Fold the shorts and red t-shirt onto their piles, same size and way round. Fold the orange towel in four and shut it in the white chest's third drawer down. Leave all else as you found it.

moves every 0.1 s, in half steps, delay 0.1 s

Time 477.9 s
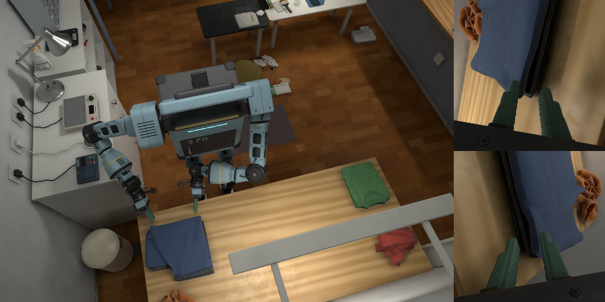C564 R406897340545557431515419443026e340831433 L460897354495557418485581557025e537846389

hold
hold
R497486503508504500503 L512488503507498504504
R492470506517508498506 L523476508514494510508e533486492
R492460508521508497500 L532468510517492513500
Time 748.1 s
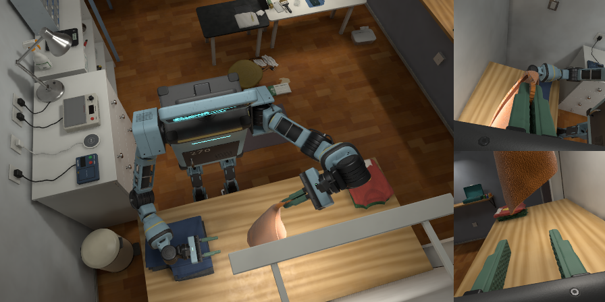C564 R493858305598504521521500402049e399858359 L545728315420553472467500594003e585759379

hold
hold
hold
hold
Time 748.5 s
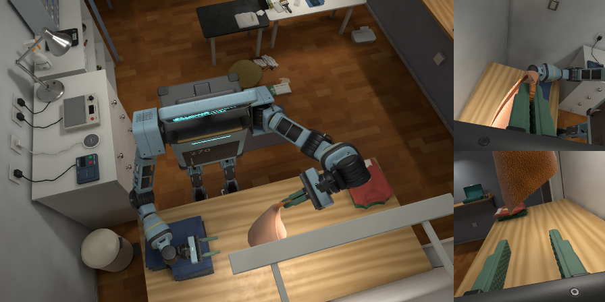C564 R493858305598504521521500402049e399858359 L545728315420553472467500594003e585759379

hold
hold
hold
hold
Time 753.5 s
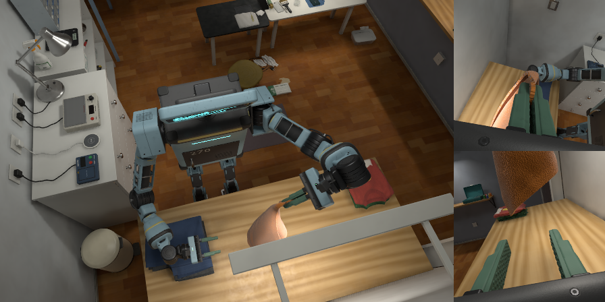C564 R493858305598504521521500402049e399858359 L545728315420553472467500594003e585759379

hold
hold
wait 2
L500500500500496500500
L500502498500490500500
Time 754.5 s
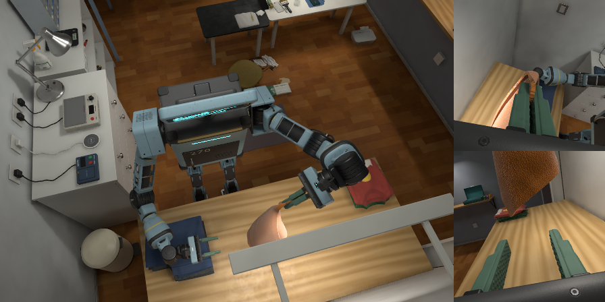C564 R493858305598503521521500402049e399859359 L545728314422552465459500591003e588761380

R500498502 L501500496500482500500
R501502502500500498500 L501504494500482502500
R501500502 L503502495498482501500
R500498502500502498500 L503502495498480500500
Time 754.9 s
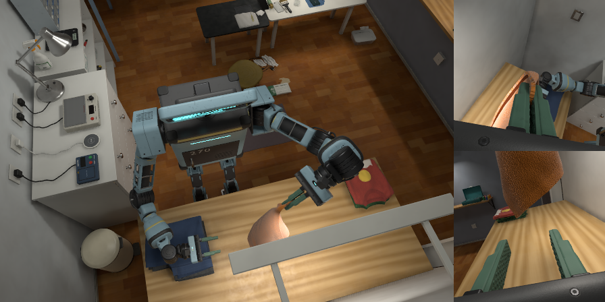C564 R493857305598503520520500402049e399859359 L545729313427552455447500585003e592762382

R500496502 L503500495498480500500
L503500495498480501500
R502498500 L503502495500478502500
R502498500500502500500 L503502495500478502500
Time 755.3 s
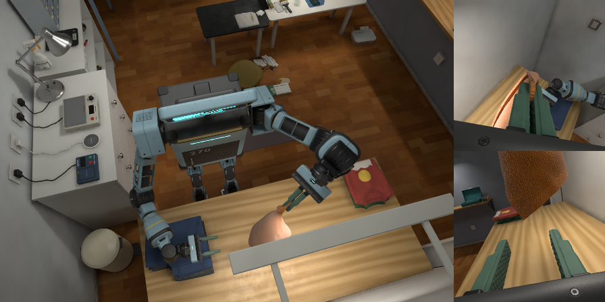C564 R493857305598502520520500402049e399859360 L546729312434551444435501576003e595764385

R501498502 L503502495498478501500
R501498502500502498500 L503502497498476500500
R501498502 L503502497498476500500
R501498502500500500497 L503500497498476501500
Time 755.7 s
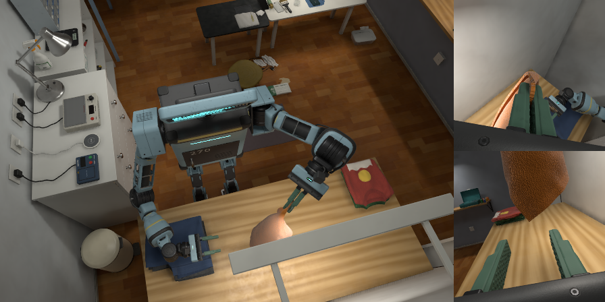C564 R494856306598502518518500402049e399860361 L546730311445550433423501564003e598765387

R501498502500502500500 L503500495500476502500
R503498503 L505500495500476502500
L505500495498474501500
R501498504500502498500 L505502495498474500500e505488514
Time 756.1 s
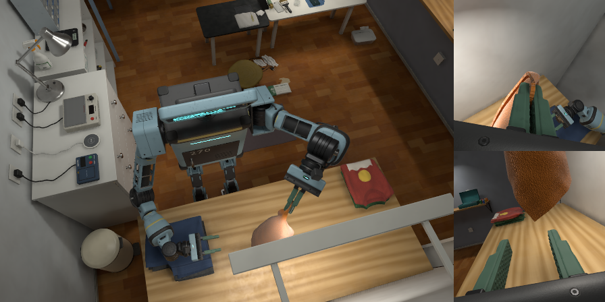C564 R494856306598501517517500402046e398860361 L547730310457549424413500550003e599764389

R503498505 L503500497498474500500
L504500499498474501500
R501498502 L505500497500474502500
R503498503500502498500 L505500497500474502500
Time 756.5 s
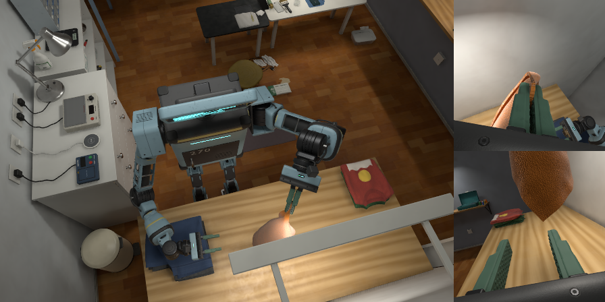C564 R494856307599501516516500401046e398861362 L548730309472548417405501532003e600762392

R503498505 L505500497498474500500
R503498505500502498500 L505498497498474500500
R501498502 L504498499500474500500
R503498503500502498500 L502500499500474500500
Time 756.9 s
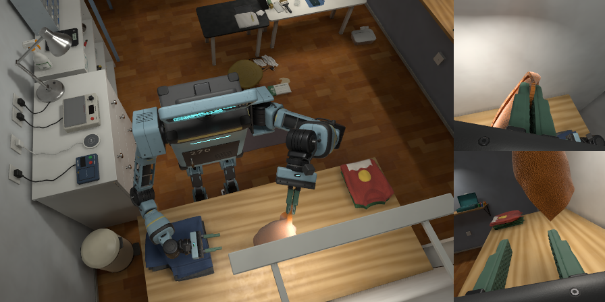C564 R495855308599499515515500401046e398861363 L549730309488547413401500514003e599759392

R503498505 L504500499500474500500
R503498505500502498497 L504500499500474500500
R503498505500502498497 L502500499500474500500
R505498505500502498500 L502498500500474500500
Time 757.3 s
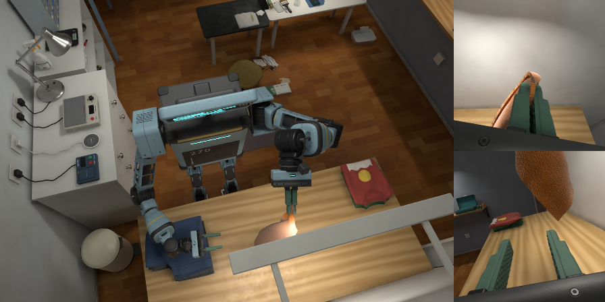C564 R496855309599498514514500401043e398862364 L550730308505548412400500495003e596755391

R505498505499502498500 L504500501500474500500e482476499
R505498505499502498500 L504500501498474500500
R503498505500502498500 L504500501498474500500
R503498505500502498500 L500498500500476500500
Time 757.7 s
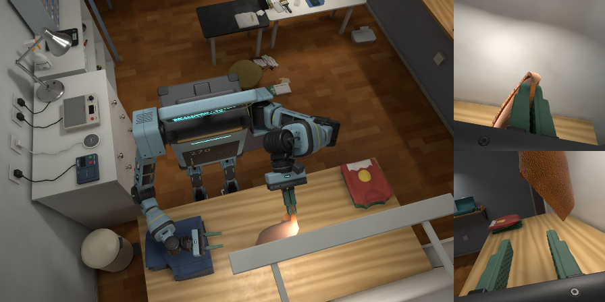C564 R497854310599496512512499401043e399863366 L551730308521547414403500476003e592751390

R505498503500502498500 L502498500500476500500
R505498505500502498500 L502500500500476500500
R505496505500502498500 L502500500500478500500
R505498505500502498500 L502500500500478498500
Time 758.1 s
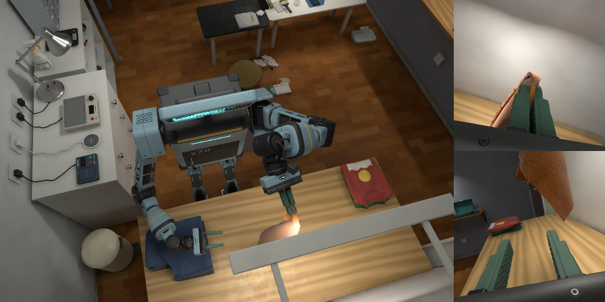C564 R498854311599495511511500401043e399864367 L551730308536547419409500460003e586747388

R505498505500502498500 L501500502500478498500
R505498505500502498500 L500500502500478500500e477478502
R505498505500502498500 L500498502500480500500e473470508
R505498505 L501498502500480500500e476470513
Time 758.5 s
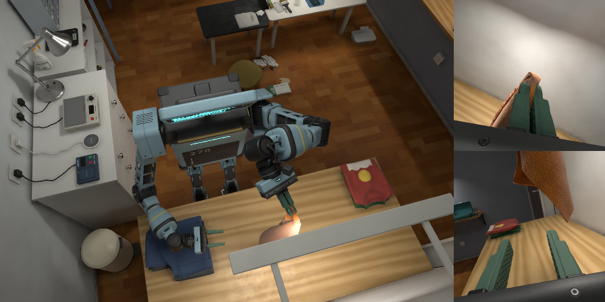C564 R499854312599494509509500400043e399865369 L551730308548547426416501446003e581744386

R505496505499502498500 L499498504498482500500
R505502505500502498500 L500504500500482500500e478482505
R503498503 L500498502500484500500
R503498503 L499496504500484500500e478482507
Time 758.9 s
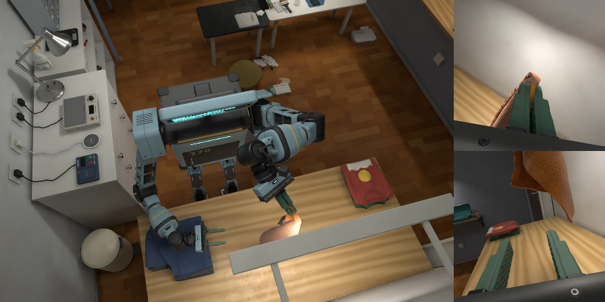C564 R500853313599492508508500400043e400866370 L551730309558547433424501435003e576739388

R503502505500502498500 L500502500500484500500
R503498505 L500498502500486500500e479486503
R503500505 L500500502500486500500
R503498503 L500498502498488500500e479486503
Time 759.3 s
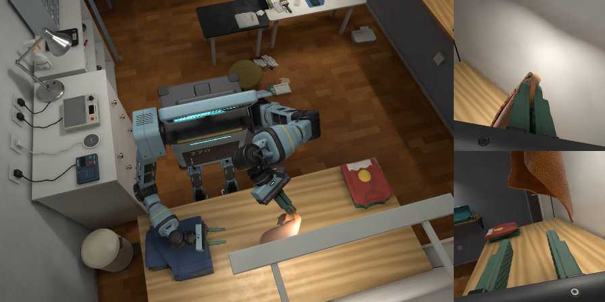C564 R501853314599491507507500400043e400867371 L551730309564547440431501427003e571735388

hold
L500498502500498500500
hold
hold
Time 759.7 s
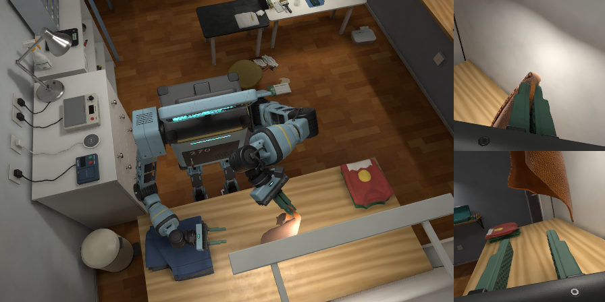C564 R501853314599491507507500400043e400866371 L551730309567547442434500425003e568733389

hold
hold
hold
hold
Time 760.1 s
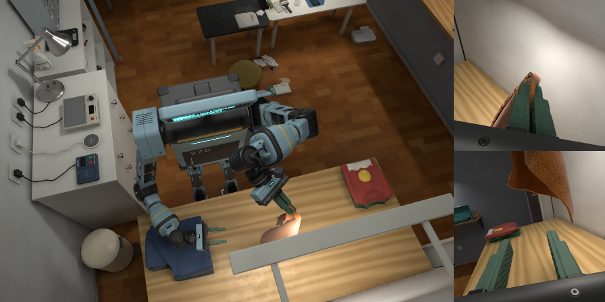C564 R501853314599491507507500400043e400867371 L551730309567547442434500425003e568734388

hold
hold
hold
hold
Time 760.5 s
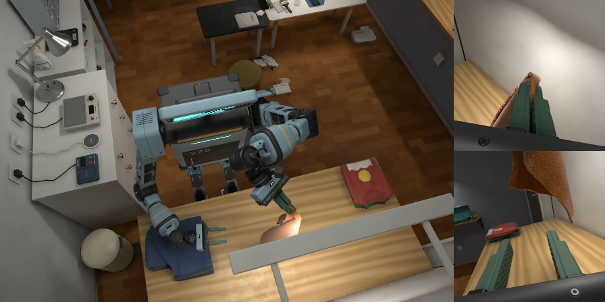C564 R501853314599491507507500400043e400866371 L551730309567547442434500425003e568734388

hold
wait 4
Re482490489
R502500500e467480477
Re462474472 L500500500
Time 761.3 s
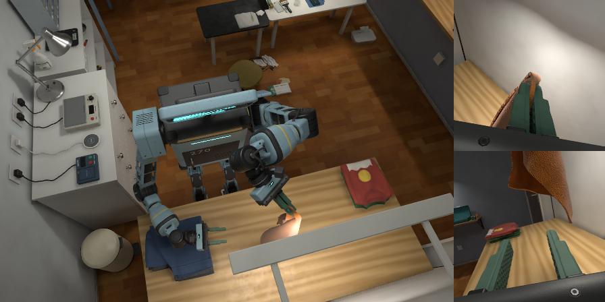C564 R501853314599491507507500400043e399866370 L551730309567547442434500425003e568734388

Re466472471
Re468470471
R501500504500502500500e472474479
R508498517500506498500e480490499
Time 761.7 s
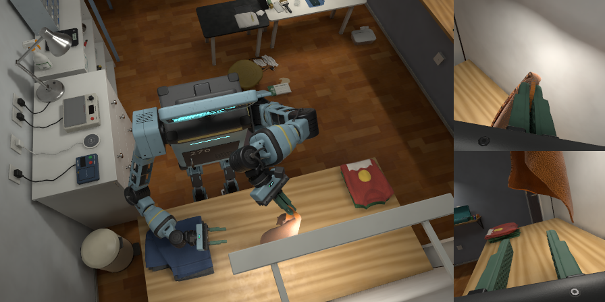C564 R501853314599491507507500400043e391860364 L551730309567547442434500425003e568734388

R517494531501512496500e485506519
R524490543501518496500
R528488546499520496500
R531486547499522496500
